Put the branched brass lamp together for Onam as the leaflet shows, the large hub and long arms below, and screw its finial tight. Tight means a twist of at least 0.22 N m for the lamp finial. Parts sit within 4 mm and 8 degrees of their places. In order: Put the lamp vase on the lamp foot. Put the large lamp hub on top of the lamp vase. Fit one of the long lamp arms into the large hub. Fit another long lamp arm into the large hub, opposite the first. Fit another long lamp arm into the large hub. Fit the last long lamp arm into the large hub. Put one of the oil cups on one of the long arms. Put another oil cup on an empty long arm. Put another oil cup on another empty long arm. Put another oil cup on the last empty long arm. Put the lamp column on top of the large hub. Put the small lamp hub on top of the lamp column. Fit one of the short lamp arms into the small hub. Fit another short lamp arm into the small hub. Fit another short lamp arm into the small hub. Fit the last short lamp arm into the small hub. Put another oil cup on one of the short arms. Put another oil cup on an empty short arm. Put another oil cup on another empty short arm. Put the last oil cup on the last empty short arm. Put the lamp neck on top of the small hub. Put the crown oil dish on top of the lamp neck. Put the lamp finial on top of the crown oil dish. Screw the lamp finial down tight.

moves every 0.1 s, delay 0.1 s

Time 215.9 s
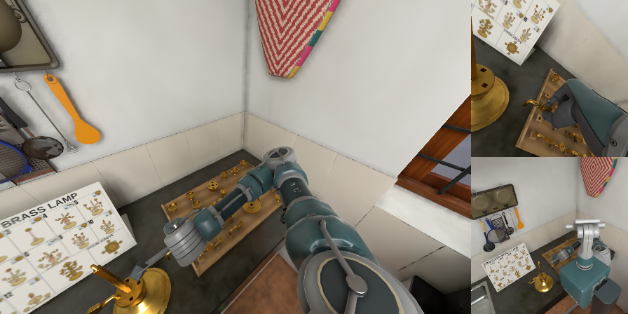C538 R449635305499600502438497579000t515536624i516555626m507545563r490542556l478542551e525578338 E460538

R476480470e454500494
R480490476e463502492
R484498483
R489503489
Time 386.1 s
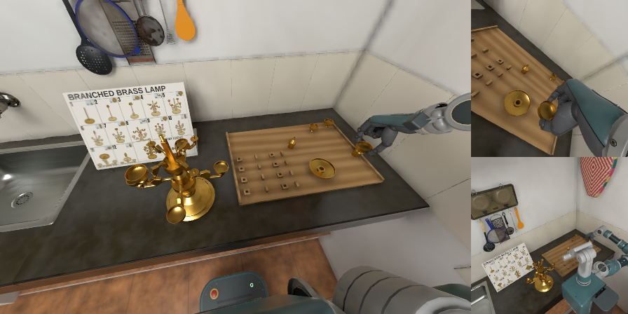C550 R598587337498600500480500598025t515518624i515572626m506545563r490543556l478541551e623561235 E490550

R432479508500503500500
R431480506500503500500
R430480503500503501500
R430480498500503501500
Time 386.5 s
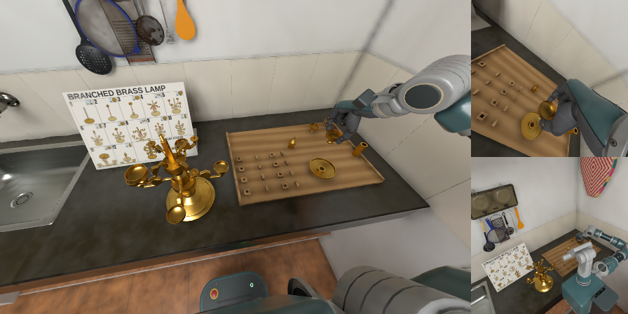C550 R571578340498600500484500599025t515519624i515572626m506545563r490543556l478541551e623555250 E490550

R431481493500503501500
R432480489500504501500e483475548
R433480485500504501500e478470548
R434479481501503501500
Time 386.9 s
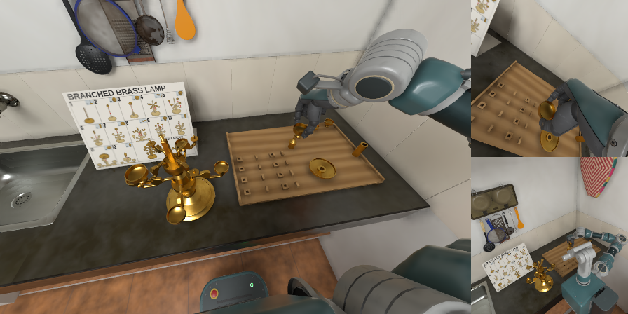C550 R540569337497600500489500599025t515519624i515572626m506545563r490543556l478541551e615543276 E490550

R435480476500503501500
R436480472500503501500
R438481468500503500500e453460541
R439481466500503500500e448456535
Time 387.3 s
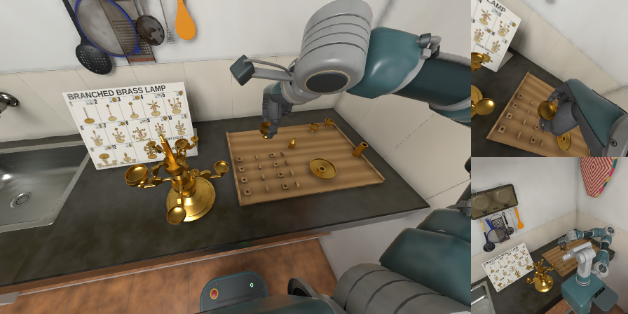C550 R517563328497600501493499600025t515519624i515572626m506545563r490543556l478541551e604532290 E490550

R441481464500503500500e442456529
R442483464500503501500e439460523
R445487465500502501500e438464515
R450493468500502501500
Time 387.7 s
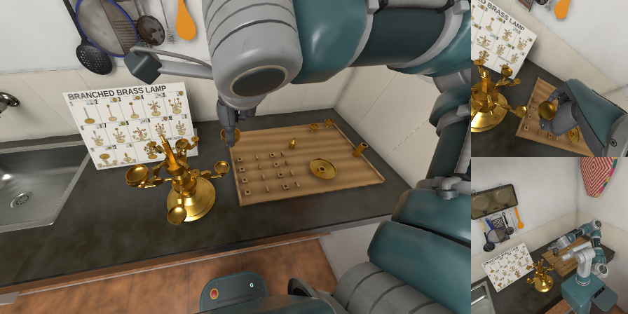C550 R491555313496600501497499600025t515519624i515572626m506545563r490543556l478541551e574510305 E490550

R456500471500502500500
R466509478
R477517485
R488519492
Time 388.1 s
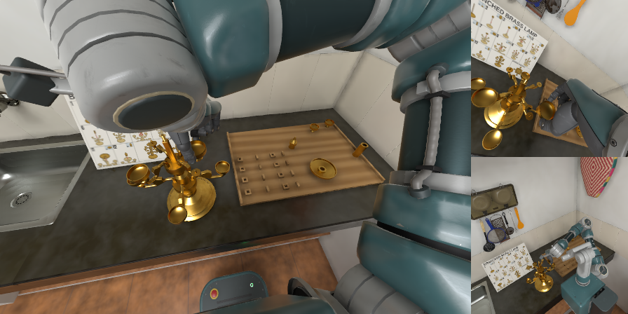C550 R478557304497600502499498600025t515519624i515572626m506545563r490543556l478541551e558504307 E490550

R495516496500500501500
R499511498
R499506499
hold
